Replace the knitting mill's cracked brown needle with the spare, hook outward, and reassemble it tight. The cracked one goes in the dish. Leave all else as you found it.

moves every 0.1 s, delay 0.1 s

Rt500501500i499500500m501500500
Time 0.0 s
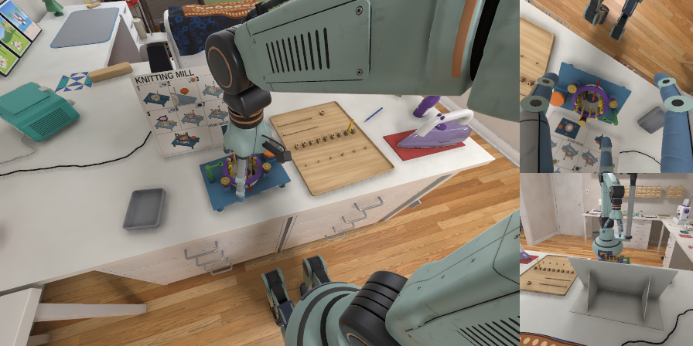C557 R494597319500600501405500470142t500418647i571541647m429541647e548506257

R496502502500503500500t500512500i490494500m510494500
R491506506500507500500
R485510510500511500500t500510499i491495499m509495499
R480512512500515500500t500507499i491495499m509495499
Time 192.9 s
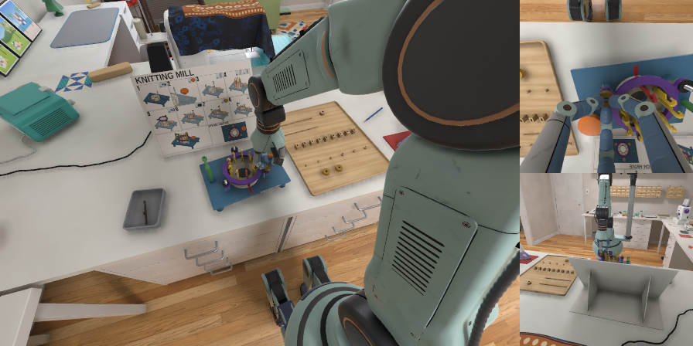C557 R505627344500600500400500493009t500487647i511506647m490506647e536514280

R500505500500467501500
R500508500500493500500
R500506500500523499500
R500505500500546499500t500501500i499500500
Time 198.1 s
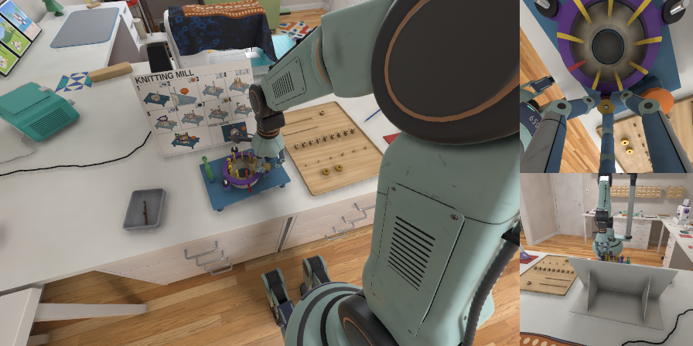C557 R505631344500600500568500573020t500482646i517505646m486513646e535515282

R500500500500513500500i483499492m511485492
Rt500514494i480498491m513483491
Rt500516492i478497489m515482489
Ri477497489m516481488
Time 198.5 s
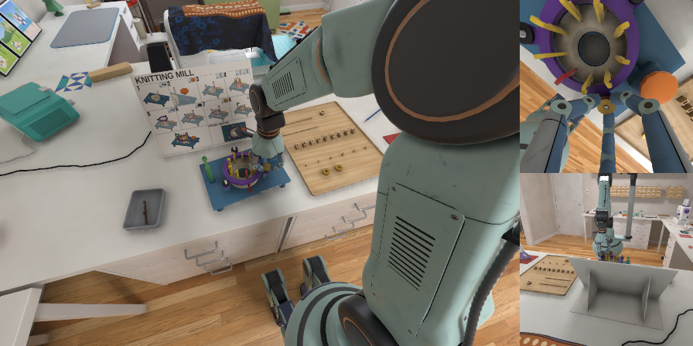C557 R505631344500600500580500560020t500483647i517505646m485513646e535515282

Rt500508496i489497495m509491495
R500500500500501500500t500499500i500499500m501500500
Rt500498500i502501500m498501500
Rt500496500i503502500m496502500
R500500500t500494500i504504500m494501500
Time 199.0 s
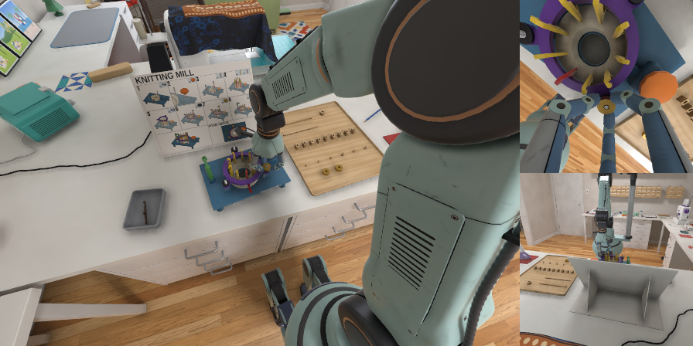C557 R505631344500600500581500559025t500480647i519506646m484515646e535515282

Ri503506500m494499500
Rt500498500m497498500
Ri500503500
Rm500499500
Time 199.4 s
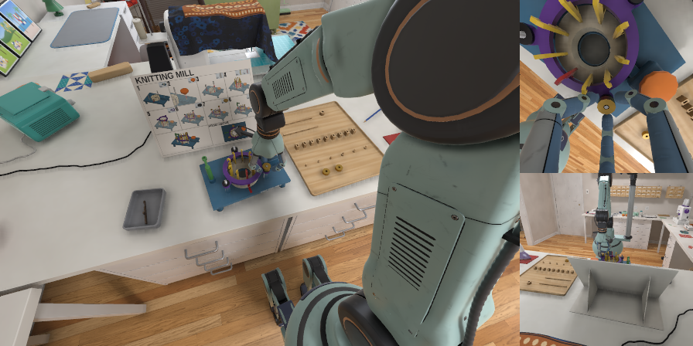C557 R505631344500600500581500559033t500476647i521512646m479513646e535515282

Rm500499500
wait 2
R500487500t500495500i504503501m496502500
R502475501500499500500
R512471502500492500500
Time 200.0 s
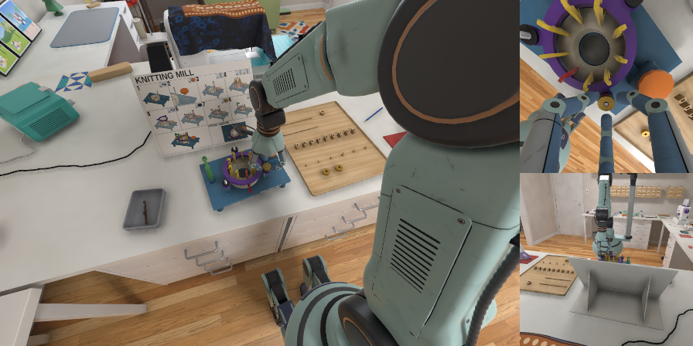C557 R506624344500600500579500561041t500471647i524514647m476514646e537514279

R524476504500484500500t500499500
R537493508500475500500
R548512510500468500500
R553521511500465500500
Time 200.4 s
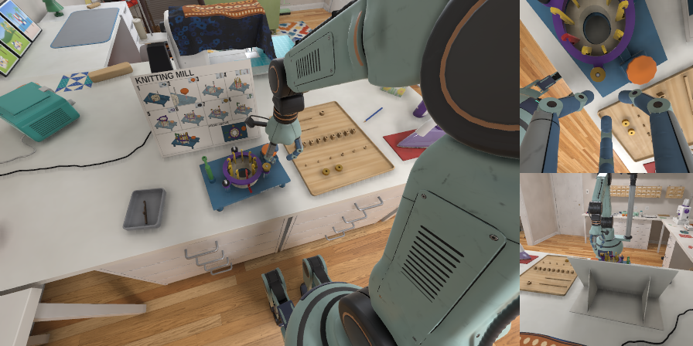C557 R521622347499600500555501584042t500471647i525514647m475515646e541512277

R554522510501464499500
R553522510501464499500
R551521510500464499500
R548520509500467499500
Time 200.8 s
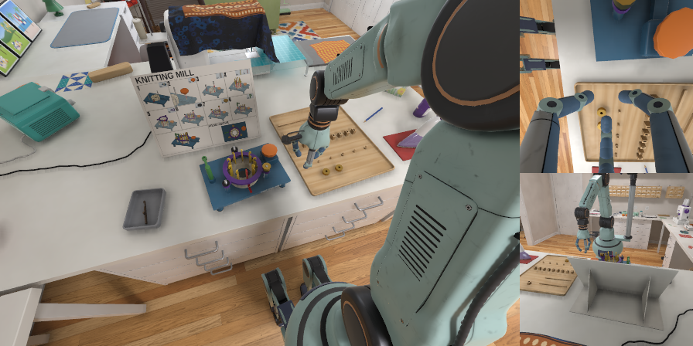C557 R544631351499600500504500600042t500471647i525514647m475515646e545515284

R545519509501470500500
R537517507501475500500
R530516506500479499500
R518515504500487499500
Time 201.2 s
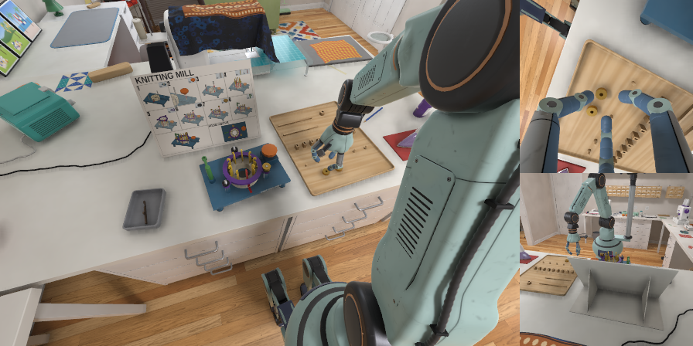C557 R562640355499600500464500593042t500471647i525514647m475515646e550519291

R509513502500493499500
R503509500
R502505500
hold
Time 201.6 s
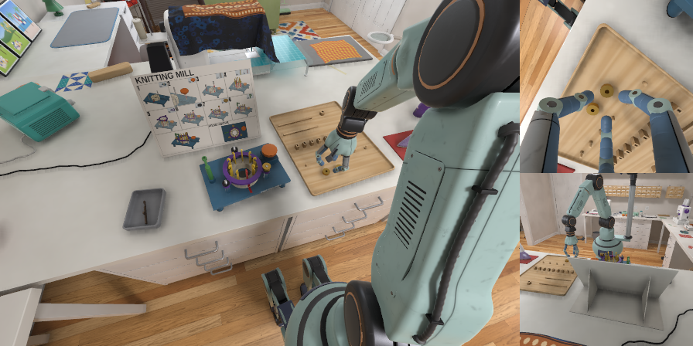C557 R564643355500600500460500592042t500471647i525514647m475515646e551521294

hold
hold
R498508500
R497516501
R498519501
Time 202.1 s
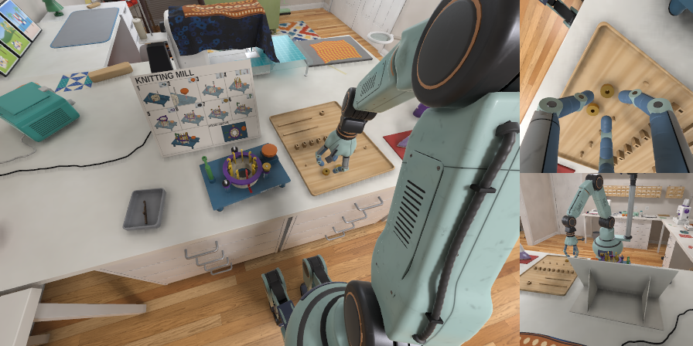C557 R563646355500600500460500592042t500471647i525514647m475515646e551522296

R499519500501499500500
R500517500
R500512500500500500500
R500507500
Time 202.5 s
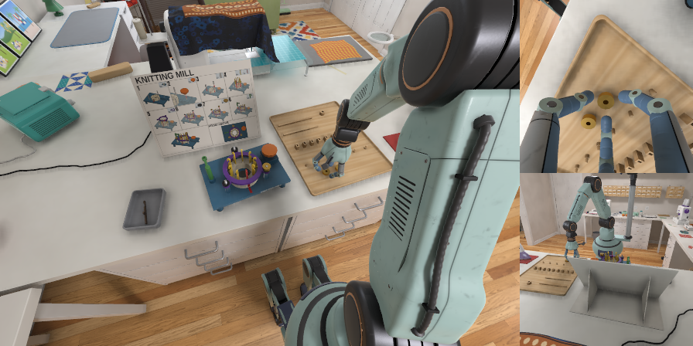C557 R563654355500600500460500591042t500471647i525514647m475515646e552525300

hold
hold
hold
Rt500505500i495497500m504498500
hold
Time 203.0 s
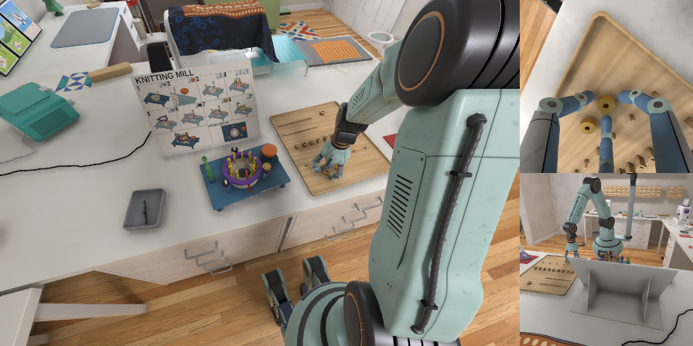C557 R563655355500600500460500592042t500471647i525514647m475515646e552526301

Rt500505500i495497500m504498500
Rt500505500i495497500m504498500
Rt500505500i495497500m504498500
Rt500505500i495497500m504497500
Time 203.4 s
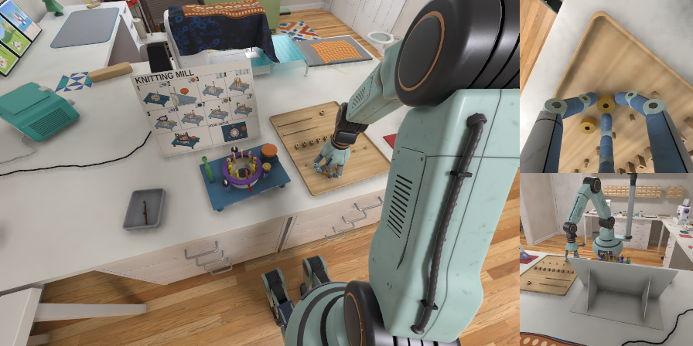C557 R563655355500600500460500592029t500478647i519511647m480512646e552525301

Ri494497499m504497500
Rt500500499i499499499m504497500
Rt500504498i495497497m503498498
Rt500509497i490494495m508496496
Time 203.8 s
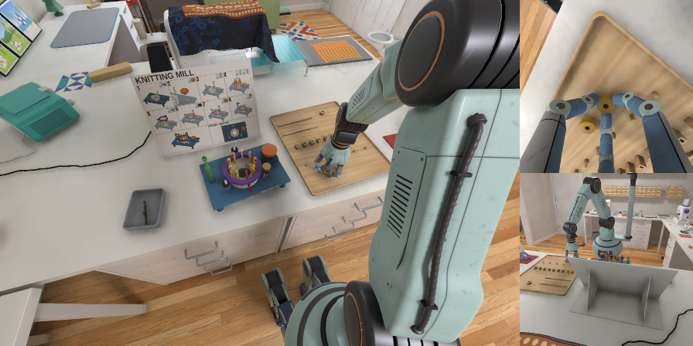C557 R563655355500600500460500592024t500479647i517510647m482510647e552525301

Rt500512496i486492494m511494494
Rt500508497i489494495m510495496
Rm510495495
hold
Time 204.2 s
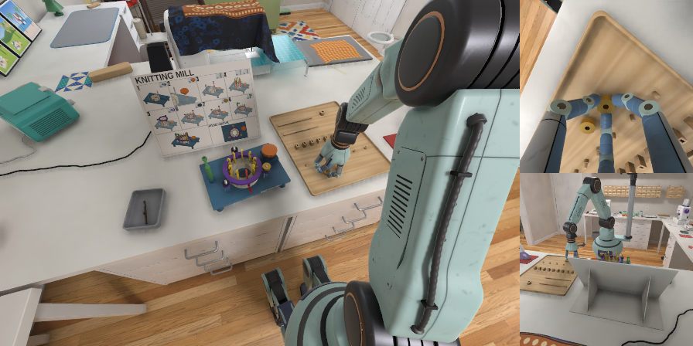C557 R563655355500600500460500592021t500482647i515509647m482510646e552526301

hold
R498488500
R494476501500498500500
R482471502500491500500
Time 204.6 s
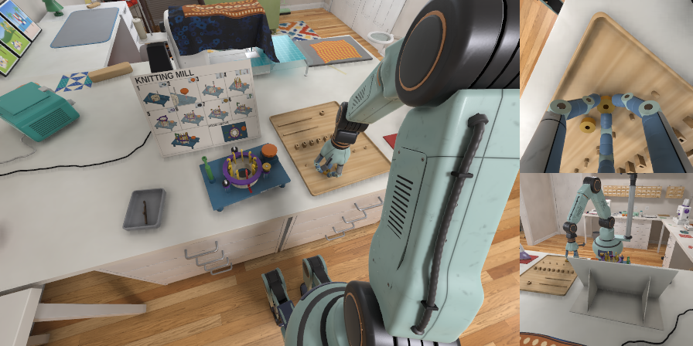C557 R562651355500600500459500591021t500481647i515509647m483510646e551523297

R468471504500485500500
R457473505500481500500t500509496i488492494m512493494
R452474505500478500500t500510495i487491493m513493493
R450474505500477501500t500511495i486491492m514492493
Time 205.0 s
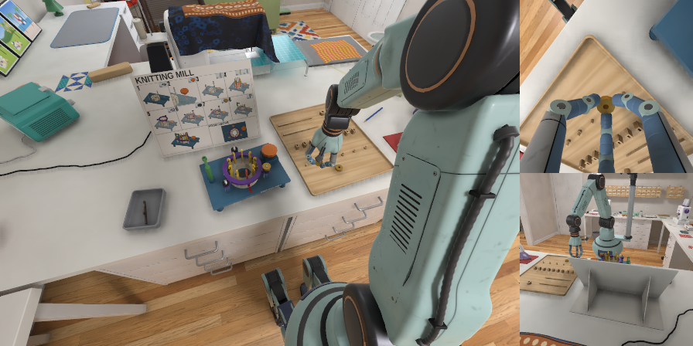C557 R547639357501600500439500579021t500482647i515509647m483510646e545519291

R450475505499477501500
R450476506499477501500i486492492
R450477506500477501500
R449479506500477501500
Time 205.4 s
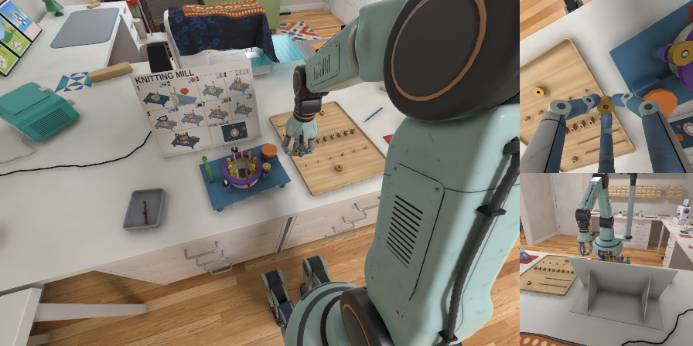C557 R525628360500600500415500553021t500482646i515509647m483510646e539518288

R448482506500477500500
R447485506500476500500
R447488506500476501500
R451493505500478501500
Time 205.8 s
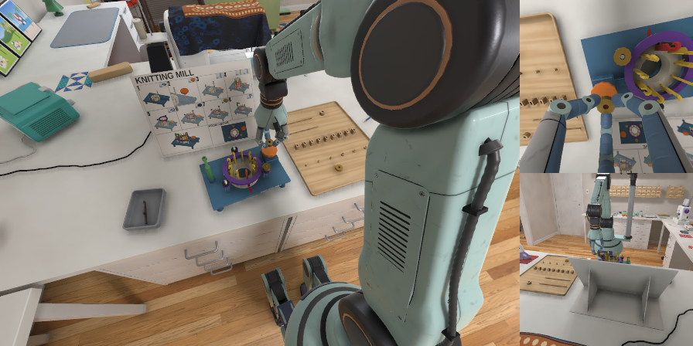C557 R499620363501600500401501515021t500482646i515509647m483510646e532521291

R456497505500480501500
R462499504500483501500
R468500503500485501500
R477500503500489501500
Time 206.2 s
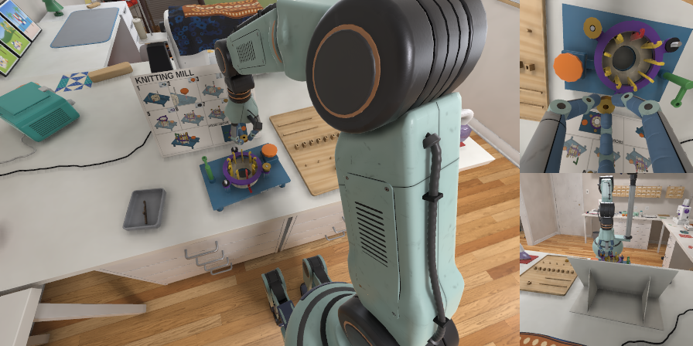C557 R482619364500600500401500488021t500482646i515509647m483510646e524526295

R485500502500493500500t500507497i490495496m509495496
R491500501500496500500
R495500501501498501500
Ri490494495
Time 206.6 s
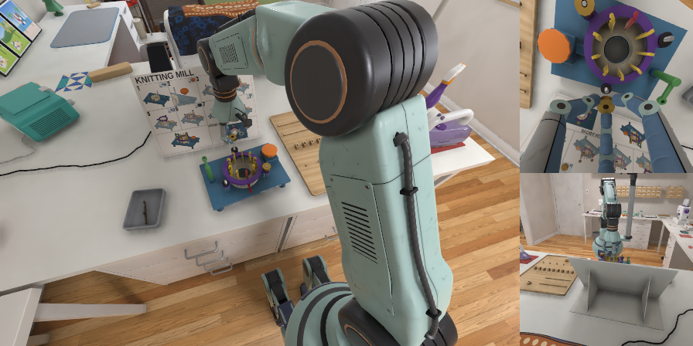C557 R477619365500600500402500481021t500482646i515509647m483510646e522528296

R500500500500500500500
hold
hold
R501506499
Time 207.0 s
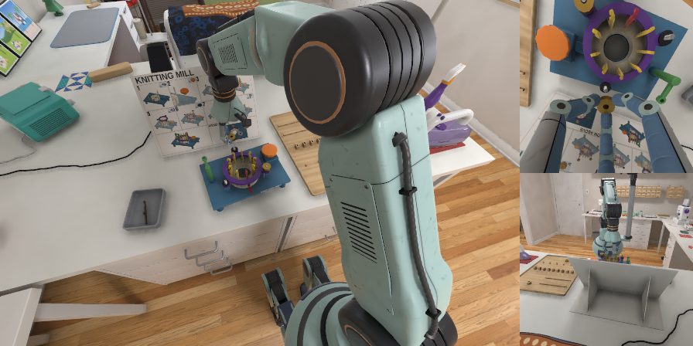C557 R477619365500600500402500480021t500482646i515509647m483510646e522528296

R502513498
R501517499
R501516500
R500513500
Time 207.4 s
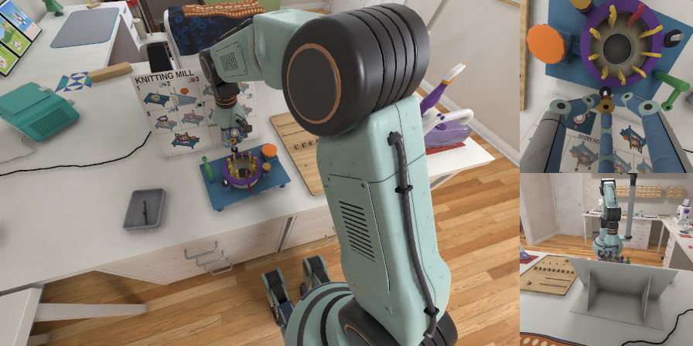C557 R478626365500600500402500481021t500482646i515509647m483510646e521529297

R500510500
R500506500
hold
hold
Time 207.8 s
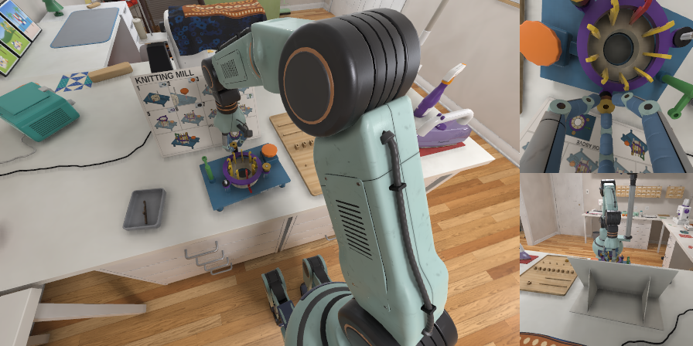C557 R478628365500600500402500481021t500481647i515509647m483510646e521530298

hold
R500501500
R500503500
R500504500
R500504500500503500500
R500503500500518500500
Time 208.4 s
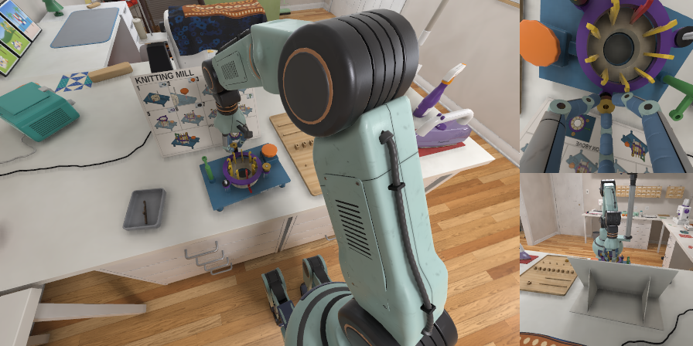C557 R478629365500600500402500481021t500481647i515509647m483510646e520530298

R500501500500533500500
R500501501500540500500t500509496i488495494m511493494
R500501501500539500500t500510496i486494493m512492494
R500501500500524500500t500511495i485493492m513491493
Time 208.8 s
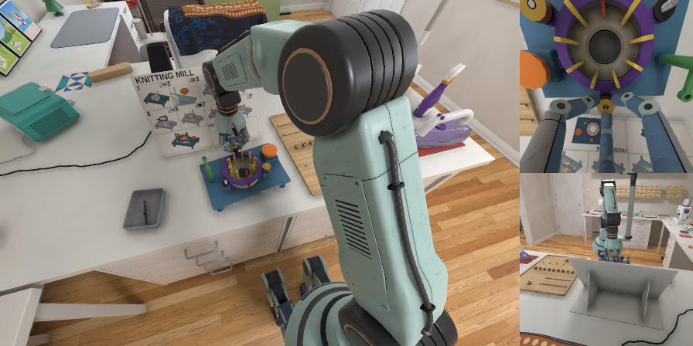C557 R478630365500600500406500535021t500482646i516509647m483510646e520530298

hold
R500501500500501500500
hold
Rt500508497i489495495m510494495
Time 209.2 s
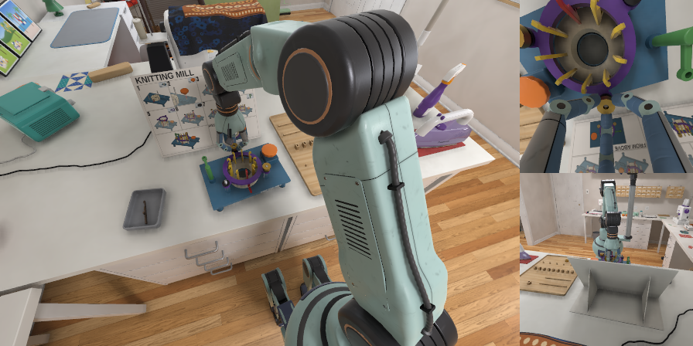C557 R478630365500600500409500542023t500481647i516509647m482511646e520530298

Rt500503499i496498499m504498499
Rt500499500i501500500m499500500
Rt500497500i503501500m497501500
Rt500495500i504502500m496502500
hold
Ri504503500m499501500
Rt500499500
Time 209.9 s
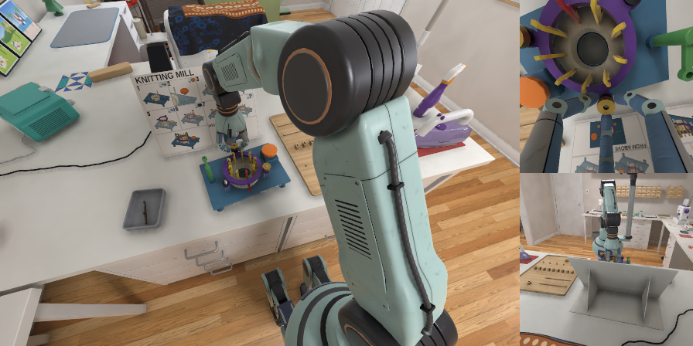C557 R478630365500600500409500542031t500476647i520511647m479512646e520530298

R500499501t500499500
R500495501m499500500
R500491501
R500489501
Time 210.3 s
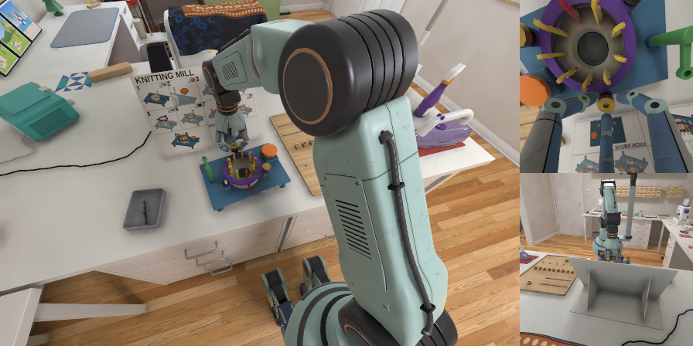C557 R478628365500600500409500542034t500475647i522513647m478512646e521530298

R500490500i499500499
R499494500
hold
R500500500
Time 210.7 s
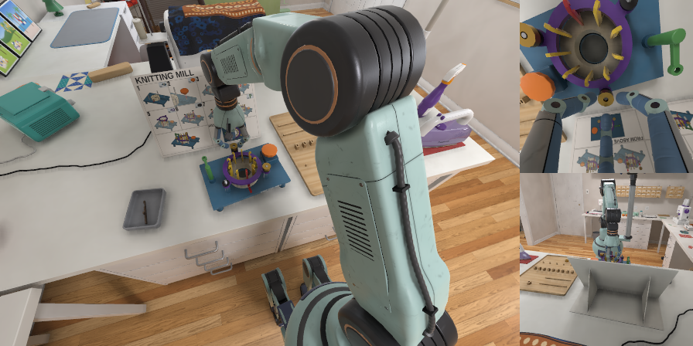C557 R477625365500600500409500542033t500475647i521512646m478513646e521529297

hold
Rt500506500i496497500m505497500
Rt500512500i491494500m510494500
Rt500511500i490494500m510494500
Rt500503499i497498499m503498499
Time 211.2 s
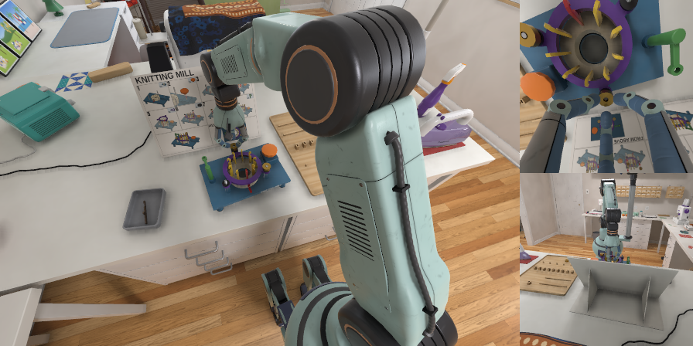C557 R478625365500600500409500542016t500485647i514508647m486508647e521529297

Rt500506497i493496496m507496496
Rt500502500i499500500m502499500
Rt500504499i495498499m505497499
Rt500505498i493496497m507496497
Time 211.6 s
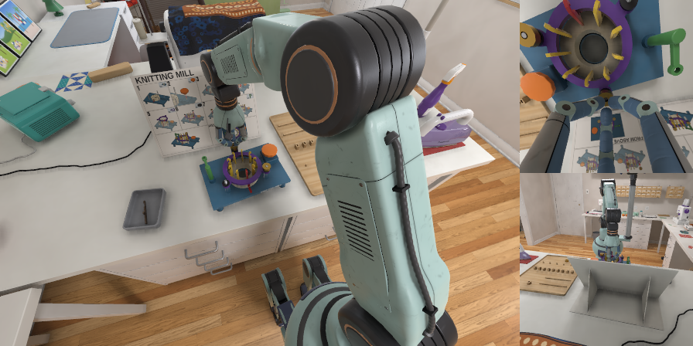C557 R478625365500600500409500542007t500489646i510506645m490506645e521529297

Rt500499501i500500501m500500501
Rt500500501i501500501m500500501
Rt500497501i504502502m496502502
Rt500498501i502501502m498501502
Rm498501501
hold
